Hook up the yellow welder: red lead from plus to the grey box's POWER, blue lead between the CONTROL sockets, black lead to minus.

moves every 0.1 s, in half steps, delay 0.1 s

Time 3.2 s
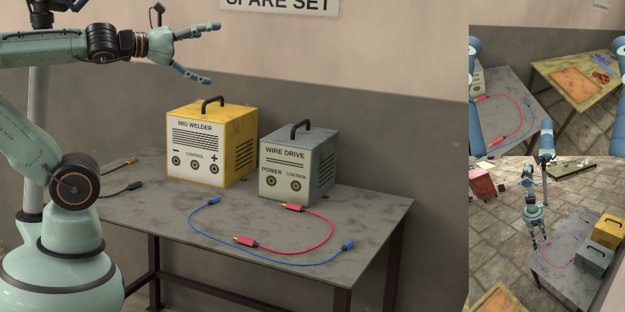C518 R477553625593506535533527409142t500418647i571541647m429541647e335565587

hold
B500500505
B500500517
B500500532
B500500547
B500500559
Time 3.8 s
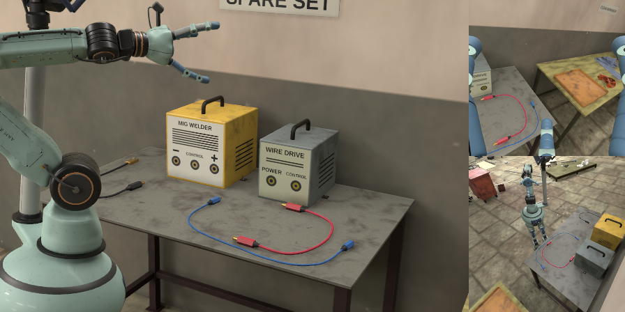C518 R475553630591506541539527412142t500418647i571541647m429541647e336565583

B500500566
B500500569
B500500568
B500500562
B500500553
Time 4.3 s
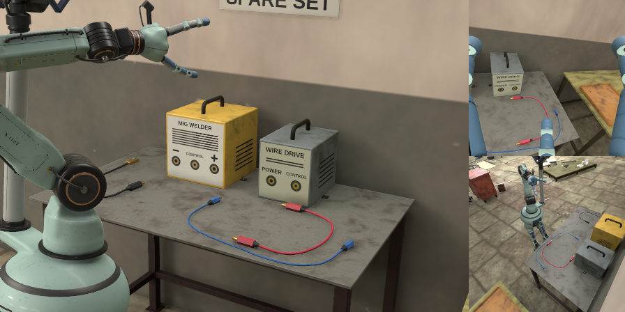C518 R465553646578506563559527424142t500418647i571541647m429541647e342565567

B500500540
B500500525
hold
hold
R499502502t500501500i499500500m501500500 B500500500
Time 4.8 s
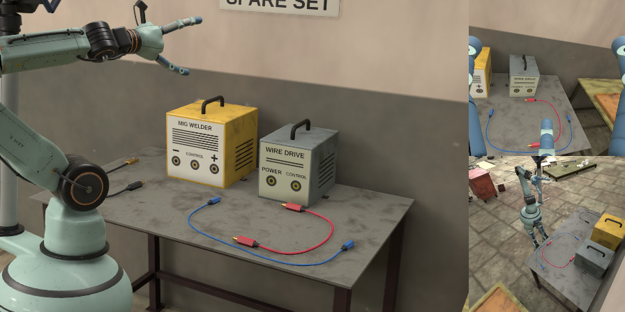C518 R460553652570506571567527431142t500418647i571541647m429541647e347565559

R506512501496500502500t500512500i490494500m510494500
R512524502494500506500
R517540507488500509500t500511499i491495499m509495499
R523554508479498509500t500507499i491495499m509495499
R529564510474496513500t500506500i490495500m510495500
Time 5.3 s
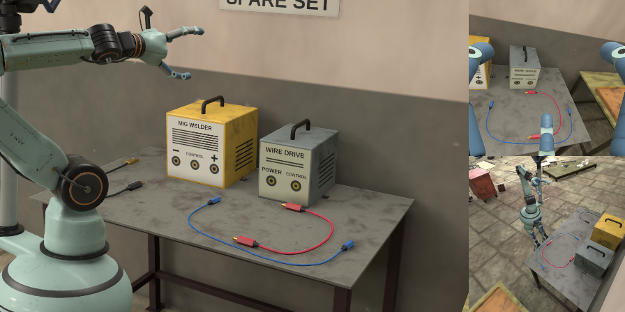C518 R463560654570514570566524429122t500431647i560534647m440534647e347563562

R531570511471496518500t500505500i490494500m510494500
R534576510470494520500t500506500i489494500m511494500
R536578509471492523500t500507500i490494500m510494500
R537580512474492525500t500508500i490494500m510494500
R537580512476490526500t500508500i490494500m510494500
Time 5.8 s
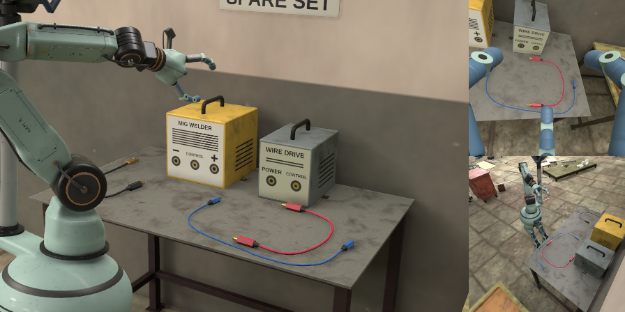C518 R472583657559547566567517428089t500442647i543525647m457525647e358550578

R537580512478490527500t500508500i490494500m510494500
R537580512480490528500t500509500i490494500m510494500
R537582512480490530500t500509500i490494500m510494500
R537582512480488530500t500512500i490494500m510494500
R537582512483488530500t500512500i496497500m504497500
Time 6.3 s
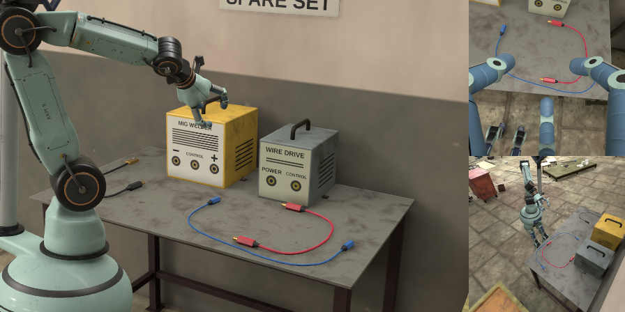C518 R481604660539570559569520431062t500454647i530518647m470518647e376542590

R539584513483488530500t500512500i496498500m504498500
R539584513484486528500t500508500i499500500m501500500
R539586513486486529500t500506498i489494496m511494496
R539586513488486530500t500504500i499499500m501499500
R540590514488484530500t500507498i492495497m508495497
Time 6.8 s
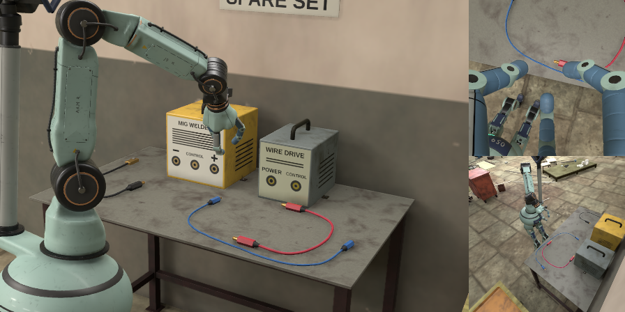C518 R491628663510586551571530436039t500469646i522513645m478513645e407538603

R540594514489482528500t500513496i486492494m514492494
R540596514490482529500t500500501i503502501m497502501
R539594513491480527500
R539594513492478526500
R537596512494476527500
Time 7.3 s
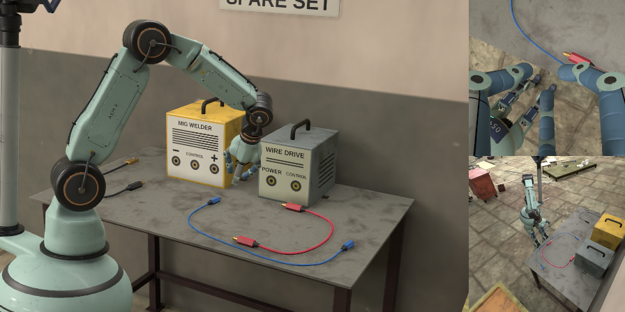C518 R501654667477589540572543446036t500472646i522512645m478512646e443550616

R534594513495476525500
R529586510496480519500
R521576507497486514500
R513560505500492509500
R505540503500498504500
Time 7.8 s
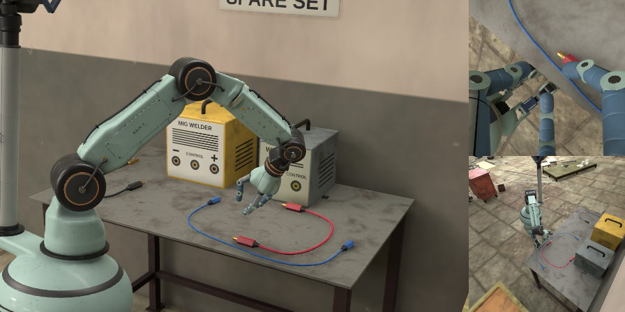C518 R508678670453583530571556457041t500471647i524514646m476514646e471576627

R502520501
hold
hold
hold
R501510498
R504522498500502500500
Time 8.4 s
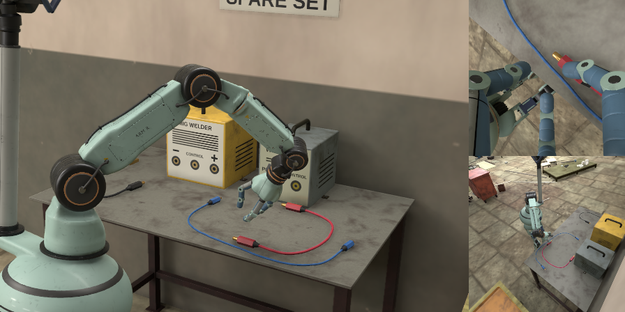C518 R509681670453583530571556457041t500471647i524514646m476514646e472578627

R507540495
R510552494500502500500
R509546496500502500500
R506534497500502500500
R504524498
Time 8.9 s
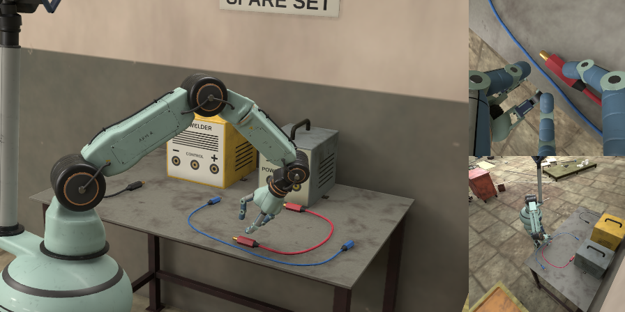C518 R511692669453583530570556455041t500471647i524514646m476514646e477586628

R502518497
hold
hold
R500500500
hold
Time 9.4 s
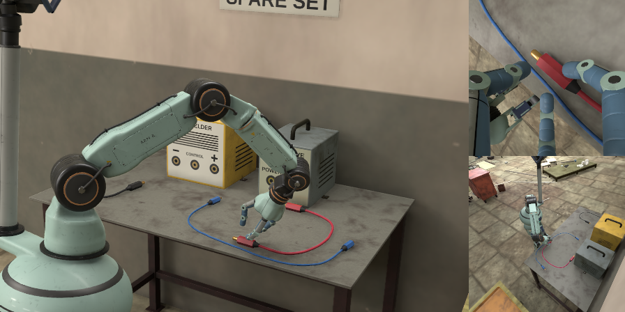C518 R511695668453583530570556455041t500471647i524514646m476514646e478587628

hold
R500504500
R497510501
R497512501
R500512500
R500510500
R500510500
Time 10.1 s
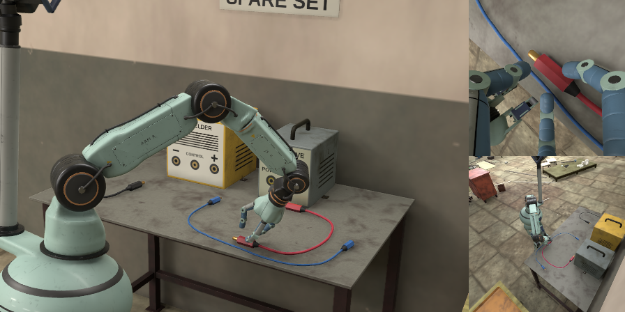C518 R511697668453583530570556455041t500471647i524514646m476514646e479588628

R498512499
R498512499500498500500
R498512499
R500512500
R500510500
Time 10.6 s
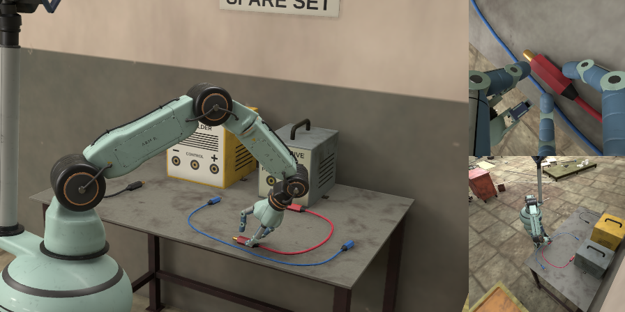C518 R511700668453583530570556456041t500471647i524514646m476514646e480590629

R500510500
R500512500
R500512500
R500512500
R500500500i501501501
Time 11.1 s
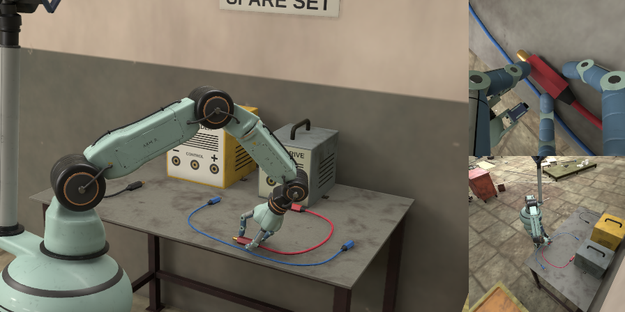C518 R511703668453583530570556456041t500471647i524514646m475514646e480592629

Rm499502501
Ri501502501
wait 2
Ri501502501
Rt500504500i498500500m503499500
R500502500t500505500i496498500m504498500
R502504501t500505500
R502506501t500505500i496498500m504498500
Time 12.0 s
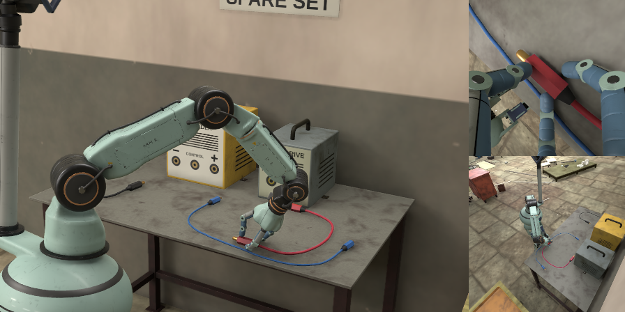C518 R511703668453583530570556456037t500474647i523513646m477513647e480592629

R500506500t500501500i496498500m504498500
R500508500i496499500m500501500
R500510500i496498500
Rt500503499i499501500m502500500
Rt500507498i496499498m507498498
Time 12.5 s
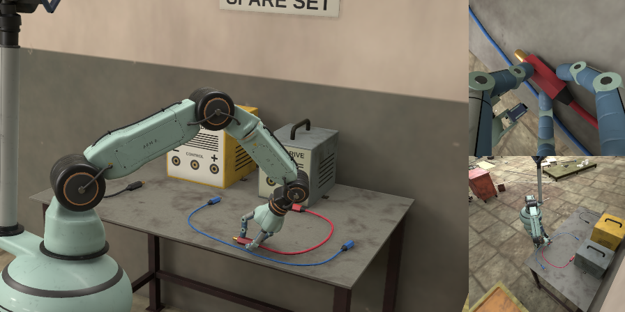C518 R511704668452583530570556456031t500474647i518509646m479510646e481593629

Rt500508498i495499498m508498498
hold
Ri495498498
hold
Rt500508497
R499502502m506497498
R497492501500500500500
R493474505501500498500i494497498m507496498
R489458507500500496500t500506498i492496496m509495496
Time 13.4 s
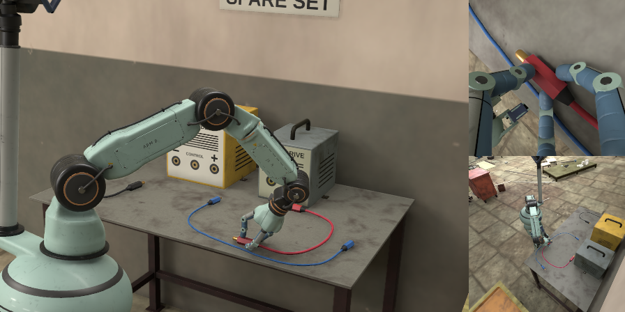C518 R510703668452582531569557456026t500479645i518509646m480510646e480591629

R479454513494508494500i490496496m510495496
R469458519490518494500t500505499i489495495m511495495
R462466522487526495500t500505498i488495494m512495494
R461474524486530497500t500506498i487495494m513494494
R457480526484530496500t500507497i485495493m514494493
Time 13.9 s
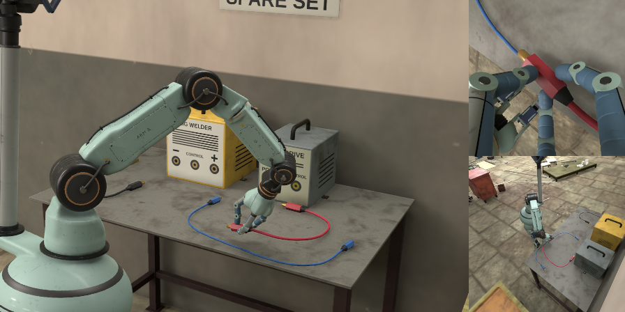C518 R504693672460586531566551445025t500480646i518509646m481509646e472579630

R454482529485532494500t500508497i484494493m515494493
R446484534486532492500i483494492m516493493
R439486539488532493500t500509496i482493491m517493492
R432488546491534492500t500509496i481493490m518492491
R425488551491534492500t500510495i480493489m519492490
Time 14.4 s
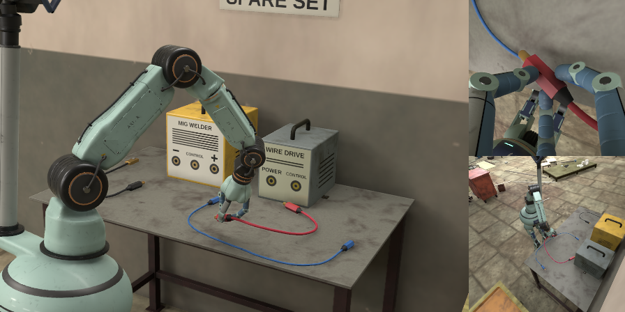C518 R491688681474592529548539421024t500481645i518509646m482509645e457566633

R420490556493532492500t500511495i479492488m520492489
R418492559496532491500i478492488m521491489
R418494564500532491500t500512494i477492487m522491488
R421494566503530490500i476491486m523490487
R426496569507532492500t500513494i474491486m524490487
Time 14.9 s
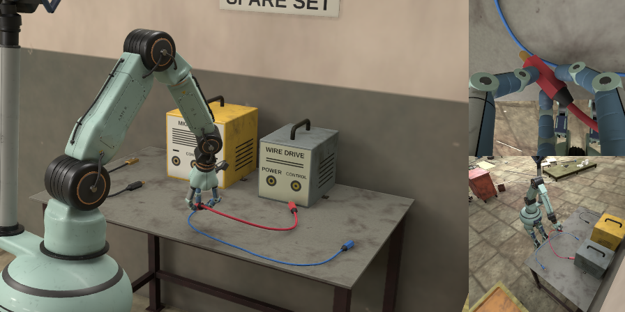C518 R469686697491595531523532408023t500482645i518509645m482509645e440558639

R433496570511532493500t500513494i473490484m525489486
R442498570513532494500t500514493i472490483m526489485
R453498570515532495500
R468498569516532496500
R480498564516532496500
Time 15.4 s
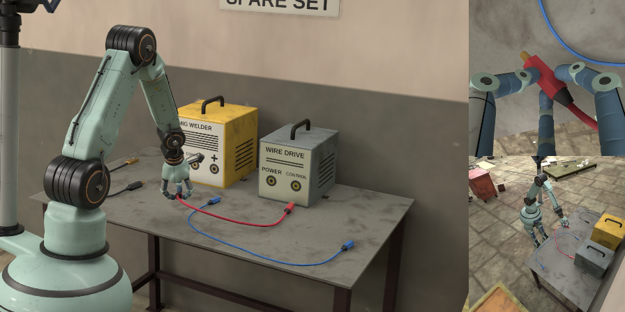C518 R452686716508591540498541409022t500483644i517508645m482509645e428557645

R491498564518530496500t500513494i471491483
R499498566519530499500m527490485
R510498575523528499500i471491482m527490484
R521500581524526498500t500512494
R534500586522522498500
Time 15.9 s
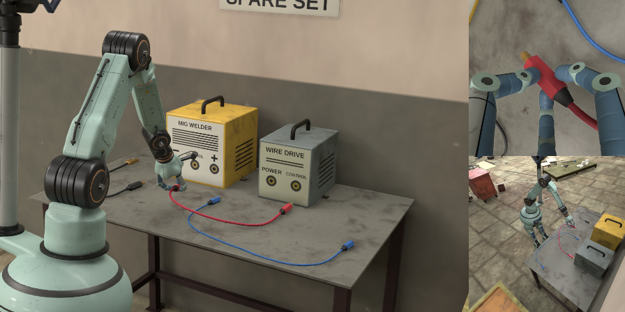C518 R451685734523583551474556421021t500484644i517509645m482510645e425562654

R545500587518516496500i471491483
R549500579515510495500m528489484
R546500565512504495500t500511494i471491482
R537500549509502496500t500511495m528490484
R529500535506502497500
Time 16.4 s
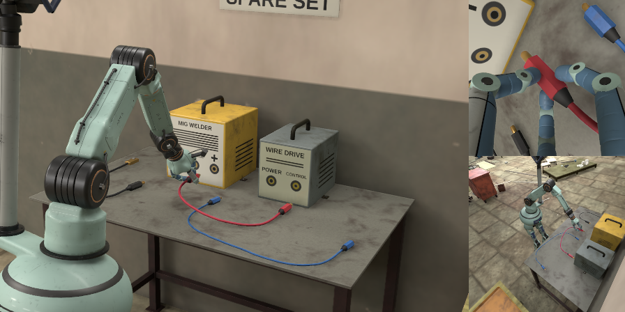C518 R463685757532573561466569436021t500484644i517509645m482510645e428575665

R517498519
R506498506t500510495i471491482
R502498501501500498500
hold
hold
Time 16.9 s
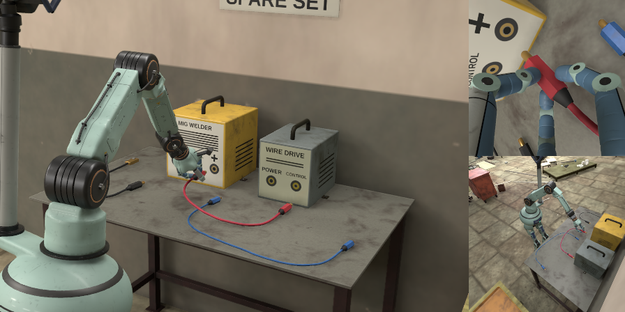C518 R466685761534571562466571438021t500484645i517509645m482510645e429577666

R503500506
R506502510500502500500i470492482
R506502513503502499500t500509496m528491484
R508500514
R508500514
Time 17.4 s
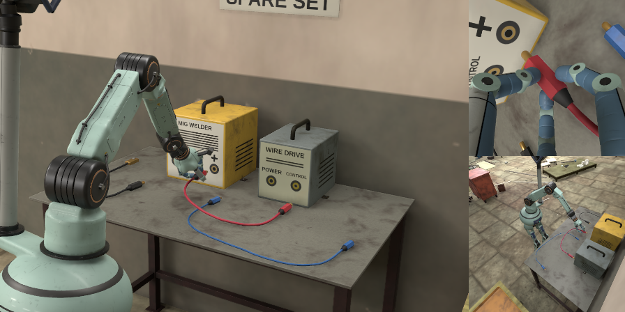C518 R467685764535570563466572439022t500484645i517510645m482510645e429579667

R508500514500502500500
R508498514501502498500m528492484
R506500513t500508496
R506500513
R508500514500502500500
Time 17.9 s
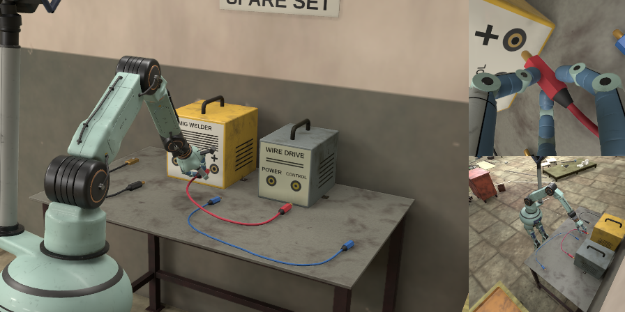C518 R469685767536569563466572440022t500483645i517510645m482510645e430581669

R508498514
R506500513503500499500i470492481
R508500514503500499500
R508500514t500507497m529492484
R506498513i471492482
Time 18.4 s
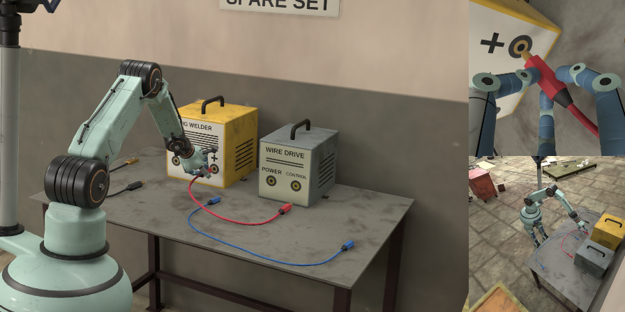C518 R472685771536569563465573441022t500483645i517510645m482510645e430584670

R505498512m529493484
R506500510
R506500510
hold
hold
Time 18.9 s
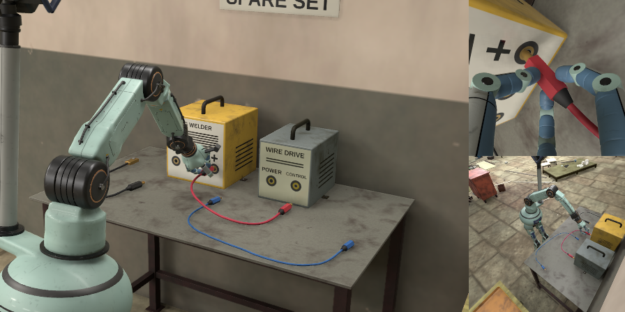C518 R473685774536569563465573441022t500483645i517510645m482510645e431586672

R500498500t500506497i470492481
hold
R502500501t500510495i464488473m535489476
R503500506501500498500t500513494i462486470m537487473
R506500513504500498500i462486469m538487472
R509498517i464488474m536488475
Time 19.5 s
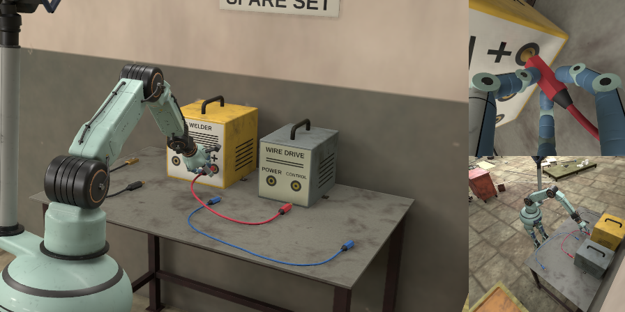C518 R474685775537568563465573441021t500484644i516510645m483510645e431587672

R513500521m536488476
R516502525503500499500t500518488i470480478m531480478
R518502529504500498500
R520502534
R522502538t500512492
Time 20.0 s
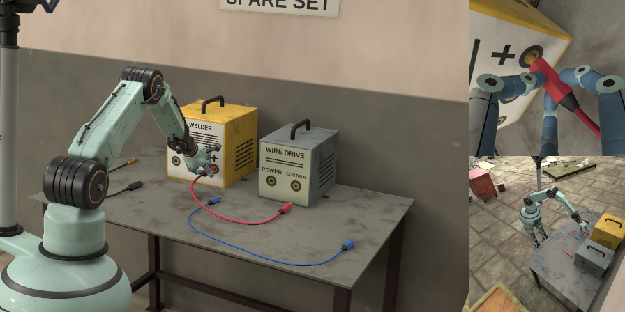C518 R474685776537567564466574442021t500491641i517516645m483516645e432588673

hold
Rt500508495
R521502532
hold
R519502531
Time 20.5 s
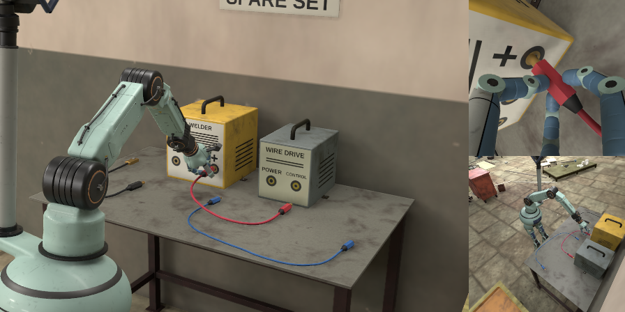C518 R474685777537568564466574442021t500495638i517519645m483519645e432589673

R515502522
R509502512
R503502502m530474477
R499504495
R495504488t500512493m530478478
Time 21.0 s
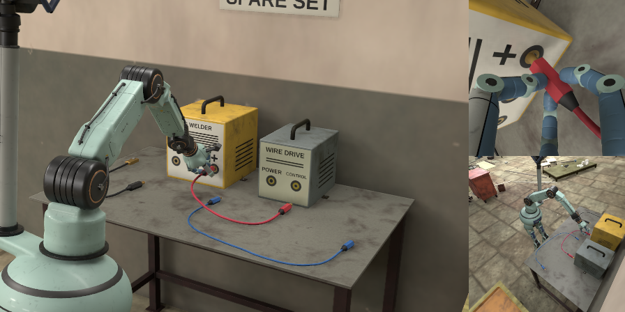C518 R474685775537567564466574442019t500491640i517513645m483514645e431587672

R491504483t500515491i469482478m530482479
R492504486t500518489i469485479m530485479
hold
hold
hold
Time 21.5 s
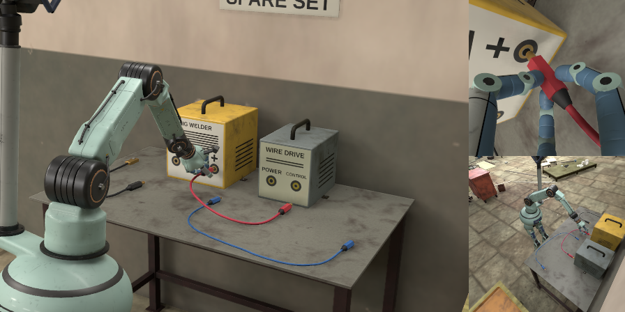C518 R472685772538566565466575443018t500488642i517509645m483510645e431585671

R502506501504500498500
R498512503510498494500
R497512505510498494500
R499508506506498497500
R502504508
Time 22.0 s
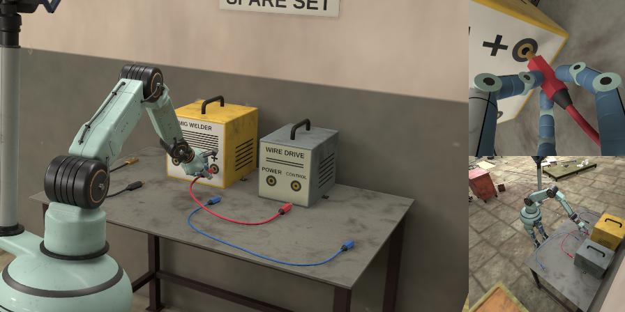C518 R472687773539561569469579447018t500488642i517509645m483510645e431587672

R506500510503500499500
R506500510
R506500510t500518488m530485480
hold
hold
